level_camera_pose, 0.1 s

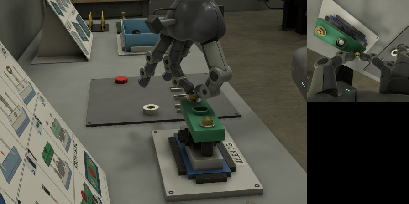R 67 261 739, 0 100 -1, -60 1 80, 10, tips 0 -19 158, 30 114 166, 0 14 160, -30 113 166. Camera 1231, -1 35 94, 100 2 0
R517565435500600499440501580010t500500500i500500500m500500500r500500500

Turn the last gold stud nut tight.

R517565435500600500478500598000t500506497i500492505m500491496r500494504
